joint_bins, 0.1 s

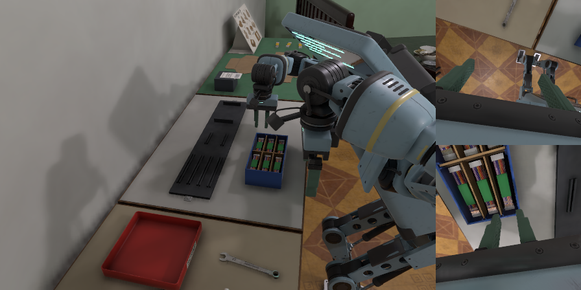R joints 124 45 -78 118 -84 101 -12, 447 -188 127, 0 0 -100, 100 -7 0, 27. L joints 44 121 26 120 136 -102 39, 314 357 330, 0 0 -100, 0 -100 0, 110. Torso joints 313. Base. Camera 392 938 781, 17 -82 -55, -98 -18 -4

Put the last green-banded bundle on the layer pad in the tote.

141 118 122 124 138 126 135 145 128 128 128 128 128 128 128 255 128 128 128 128
